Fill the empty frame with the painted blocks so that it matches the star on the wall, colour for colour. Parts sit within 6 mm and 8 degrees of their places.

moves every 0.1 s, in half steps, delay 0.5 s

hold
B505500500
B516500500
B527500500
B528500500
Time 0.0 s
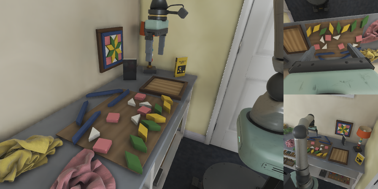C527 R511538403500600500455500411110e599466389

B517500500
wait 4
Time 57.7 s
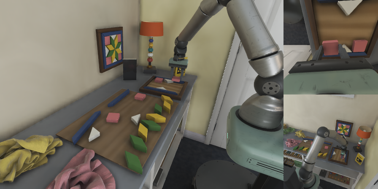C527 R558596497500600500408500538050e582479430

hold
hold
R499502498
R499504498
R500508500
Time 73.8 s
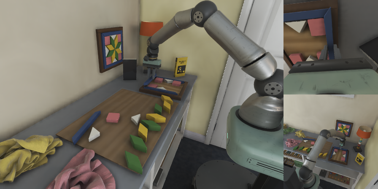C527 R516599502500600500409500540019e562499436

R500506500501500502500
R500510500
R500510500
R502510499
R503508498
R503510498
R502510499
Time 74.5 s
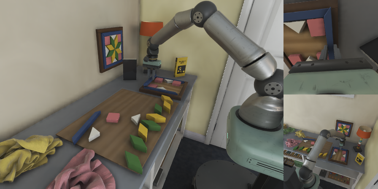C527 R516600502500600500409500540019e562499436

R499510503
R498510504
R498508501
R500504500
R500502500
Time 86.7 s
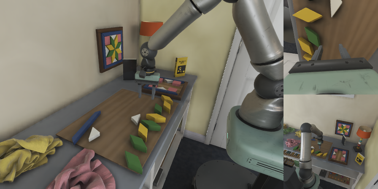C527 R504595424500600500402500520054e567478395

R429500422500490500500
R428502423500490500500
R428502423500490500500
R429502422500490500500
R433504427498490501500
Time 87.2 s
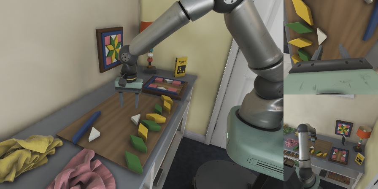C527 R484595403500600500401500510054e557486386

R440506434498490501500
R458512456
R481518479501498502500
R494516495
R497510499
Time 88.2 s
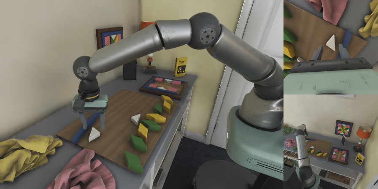C527 R454598371500600500400500496054e540510374

R498528501
R500526500
R502514499
R500506500
hold
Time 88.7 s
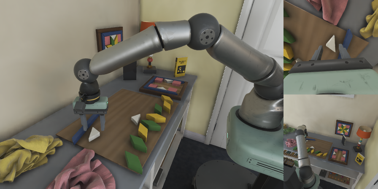C527 R455601371500600500400500495054e540511374

R500500500
hold
R500500500500500500474
R500500500
hold
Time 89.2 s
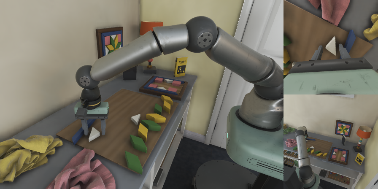C527 R455606371499600500400499495054e539513374

hold
R500496500
R502482503500500500494
R505468511
R521456537500504500500
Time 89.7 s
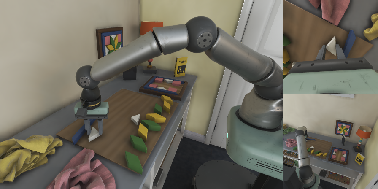C527 R455606371499600500400499495033e539513374

R538452566500508500500
R547462586500510500500
R552482593501510497500
R554492596501510497500
R555496598500510500500
R554500596500510500500
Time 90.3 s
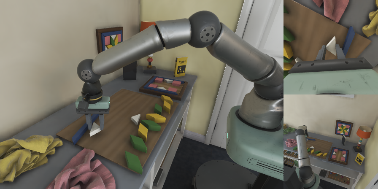C527 R457600375499600500400499496033e541507376

R554500596500510500500
R554500596500510500500
R555500598500510500500
R554500596501510497500
R554498596501510497500
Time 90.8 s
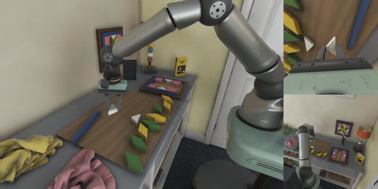C527 R471594400499600500400499506033e550493386

R554500596500510500500
R554500596500510500500
R553500597500510500500
R554500596500512500500
R554500596500512500500
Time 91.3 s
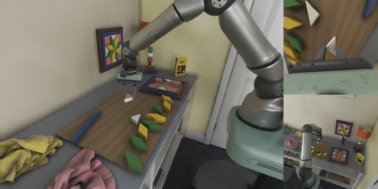C527 R486594427500600499401500515033e557487398

R554500596502510499500
R555500598502510499500
R554500596500510500500
R554502596500510500500
R554502596500510500500
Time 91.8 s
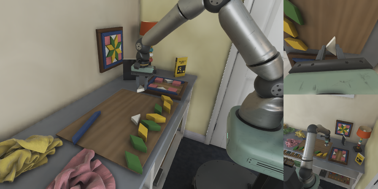C527 R501594454500600499403500525033e562485410

R550508590500510500500
R543512580500508500500
R526518548
R511522519503502501500
R502518503
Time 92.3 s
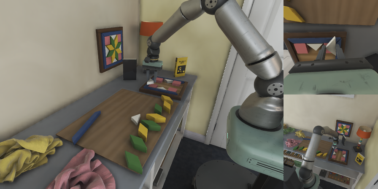C527 R516594481500600499406500535033e565487423

R500508500500500500500
hold
R500500500
hold
hold
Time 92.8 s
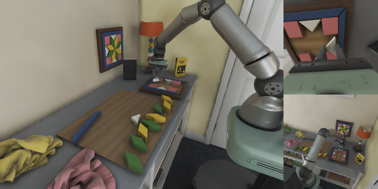C527 R526598498500600500408500540033e567492433

hold
R500502500
R500506500
R499510498
R500510500
R500512500
R500512500
R500512500
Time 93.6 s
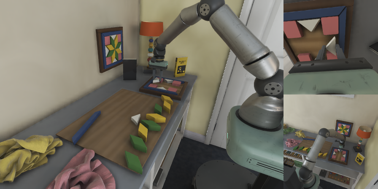C527 R526600498500600500408500540033e566493433

R501510502
R501510502
R500508500
R500506500
hold
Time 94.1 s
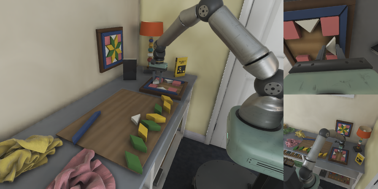C527 R526603498500600500408500540033e566494434

hold
R500502500500500500510
R500502500500500500505
hold
hold
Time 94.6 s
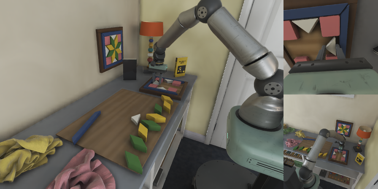C527 R526605498500600500408500540033e565495435

R500498500501500504500
R500496500507500517500
R498494501513500530500
R498494501517500535500
R497494502514500531500
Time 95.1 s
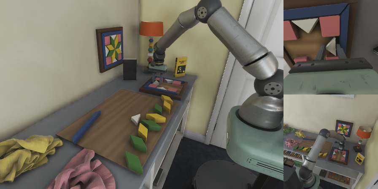C527 R526605498500600500408500540038e565495435

R492496503509500520500
R487500506505500511500
R485500506
R487500506
hold
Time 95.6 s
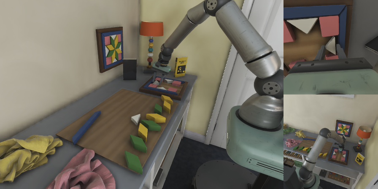C527 R526604498478597510411476539038e573488435

R498500501
hold
R502500499
hold
hold
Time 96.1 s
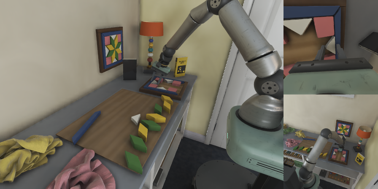C527 R522604499471595513413468538038e577487437

R503484501
R502464499
R497438492
R491418484500498500500
R480412468499498498500
R469420451498498497500
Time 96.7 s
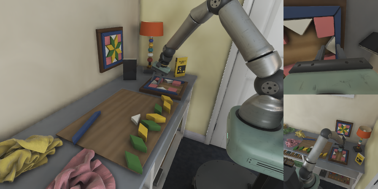C527 R523604499471595513413468538038e577487437

R456440433498498494500
R451460422498496494500
R444480415498496494500
R445492414498498494500
R444498412498496494500
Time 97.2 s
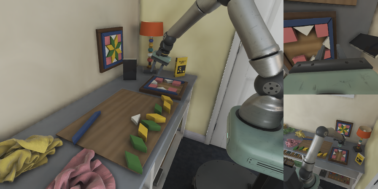C527 R520584494471595512413469537038e581479427

R444500412497496492500
R443500410497496492500
R444500412498496494500
R445500414498496494500
R444502412498496494500
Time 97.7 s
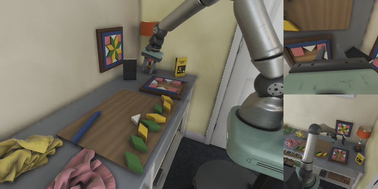C527 R505576472476597510410474535038e578475413

R443500410498498494500
R444500412498498494500
R444502412497496495500
R444502412497496495500
R444500412498496494500
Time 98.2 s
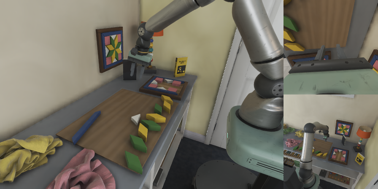C527 R490576447483598507407481532038e571477403

R444500412498496494500
R443500410497496495500
R444500412495496493500
R444502412497496492500
R443502413498496494500
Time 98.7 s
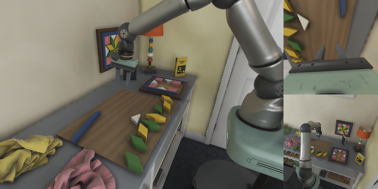C527 R474576423488599505405487530038e562482394

R444502412497496495500
R445502414497496495500
R449504419497496495500
R455508431498498497500
R472514459
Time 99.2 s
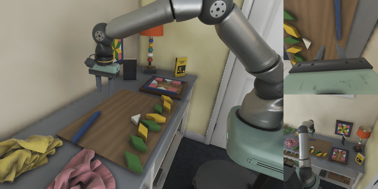C527 R459576398495600502404495526038e550494386

R489518481
R498514497500500500500
hold
R498502501
hold
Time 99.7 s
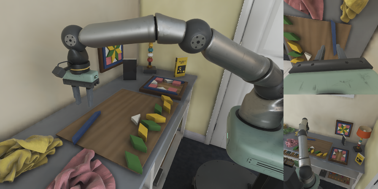C527 R445578377500600500403500524038e537514379

hold
hold
R499510506
R498522511
R498542518
R497558524
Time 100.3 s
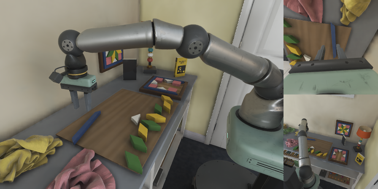C527 R445580376500600500403500524038e535518378

R493570529
R493572529
R496564522
R496550512
R498534504
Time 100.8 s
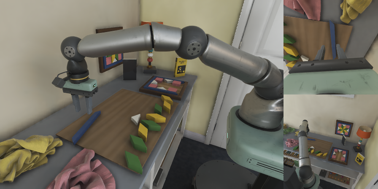C527 R444587379500600500403500524038e535519379

R498522501
hold
hold
hold
hold
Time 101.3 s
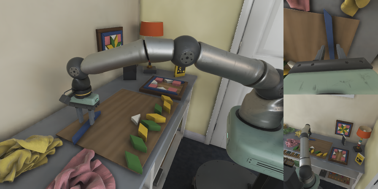C527 R443604384500600500403500524038e532526382

R501500502499500498475
hold
R500502500
hold
R500498500
R501484502500500500493
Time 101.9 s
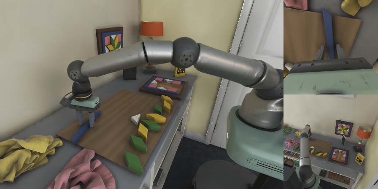C527 R443606384500600500403500524038e532528382

R507468507500500500504
R530454526
R556450546500502500500
R575460560500504500500
R581478565500504500500
R584490569
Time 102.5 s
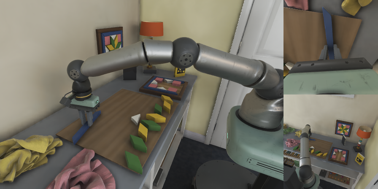C527 R443605385500600500403500524019e532527382

R585496567502504499500
R587498569
R585498570499504498500e547448536
R585500570499504498500
R584500569500504500500
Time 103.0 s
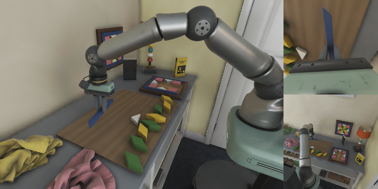C527 R459594397499600499403500526019e543503386

R584500569500504500500
R585500570
R584500569501504497500
R584498569
R584498569500504500500
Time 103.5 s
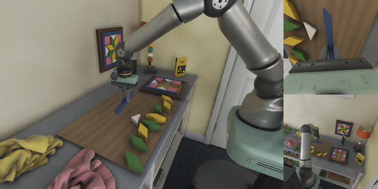C527 R482594417500600499404500529019e556487394

R584500569500504500500
R584500569500504500500
R584500569500504500500
R587500569
R584500569502504499500
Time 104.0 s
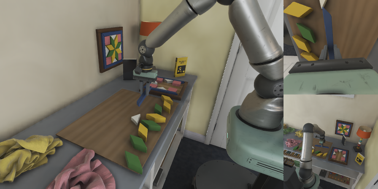C527 R506594436500600500405500532019e567479402

R584500569
R584498569500504500500
R585500570500504500500
R584504569
R578508563499504498500
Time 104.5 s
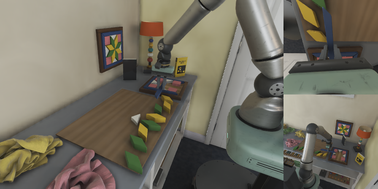C527 R529594455499600499406500535019e578474410

R566512554
R541518535502502499500
R517522515
R504516502
R500508500
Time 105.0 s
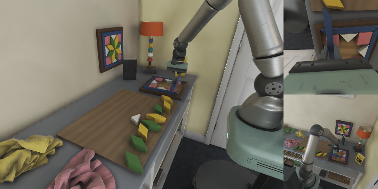C527 R553594474499600500408500538019e586472418

hold
hold
hold
R499502498
R499504498
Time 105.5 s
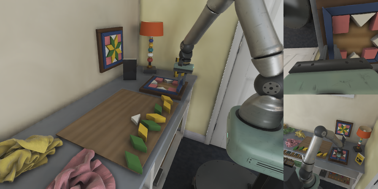C527 R563599482500600500408500540019e587475424

R499508498
R500510500
R498510501
R497508502
R497508502
R498510501
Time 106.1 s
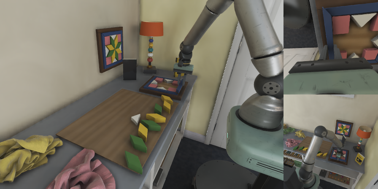C527 R562600482500600500408500540019e586475425

R500512500
R502512499
R502508499
R502506499
hold
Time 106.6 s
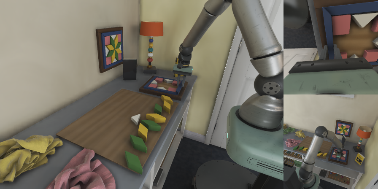C527 R562602482500600500408500540019e585476426

R500502500
hold
hold
R500502500500500500527
hold
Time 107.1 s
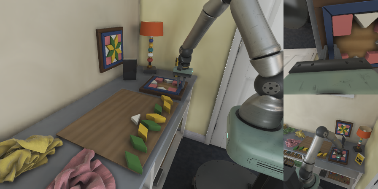C527 R562605482500600500408500540019e584477427

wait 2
R499492498
R497478495
R484464480
R461458454500496500500
R442464430500494500500
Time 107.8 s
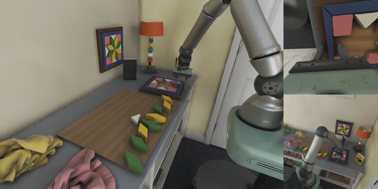C527 R562605482500600500408500540046e584477428

R434478419500494500500
R429490415498494501500
R429496415498494501500
R431500414500494500500
R429500415500494500500
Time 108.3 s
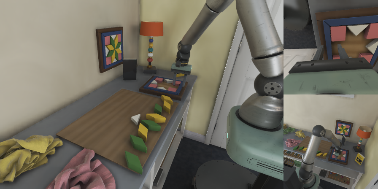C527 R556597475500600500408500538046e586474421

R429500415500494500500
R429500415500494500500
R428500413498494501500
R429500415498494501500
R429500415500494500500
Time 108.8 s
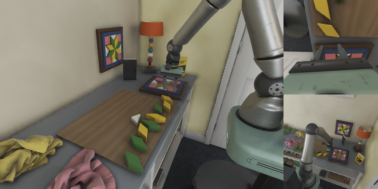C527 R537595451500600500406500533046e583471408

R431500414500494500500
R429500415500494500500
R429502415498494501500
R430504417498494501500
R438504424500494500500
